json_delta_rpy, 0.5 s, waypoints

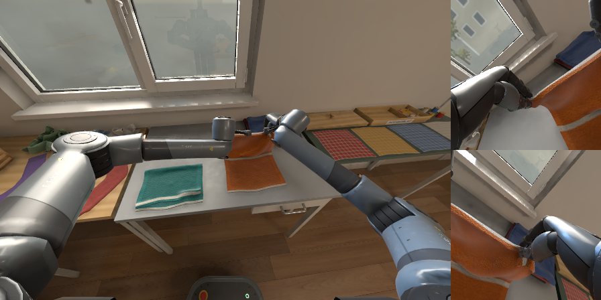R 711 -203 932, 29 4 -96, 95 10 29, 1, tips 17 38 125, 24 56 126, 6 54 126, -13 48 121. L 683 4 933, 30 3 -95, -95 -9 -30, 0, tips 14 -38 125, 24 -55 126, 6 -56 126, -13 -48 121. Base. Head 0 45. Camera 132 0 1380, 71 0 -71, 0 -100 0

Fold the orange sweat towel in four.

{"right": {"position": {"x": -49.7, "y": -17.0, "z": -27.7}, "rotation": {"roll": -0.4, "pitch": 2.2, "yaw": 1.1}, "grip": 0.00, "thumb": {"thumb_x": 2.2, "thumb_y": 25.4, "thumb_z": -10.1}, "index": {"index_x": -1.0, "index_y": -14.9, "index_z": -5.7}, "middle": {"middle_x": 0.0, "middle_y": -8.1, "middle_z": -4.1}, "ring": {"ring_x": 0.4, "ring_y": 0.4, "ring_z": 0.4}}, "left": {"position": {"x": -54.0, "y": -17.6, "z": -27.8}, "rotation": {"roll": -0.3, "pitch": 2.2, "yaw": 1.1}, "thumb": {"thumb_x": 5.2, "thumb_y": -25.8, "thumb_z": -9.6}, "index": {"index_x": -0.9, "index_y": 15.5, "index_z": -6.0}, "middle": {"middle_x": 0.0, "middle_y": 9.5, "middle_z": -4.5}, "ring": {"ring_x": -0.5, "ring_y": -0.2, "ring_z": -0.1}}, "head": {"pan": -0.1, "tilt": 0.1}}
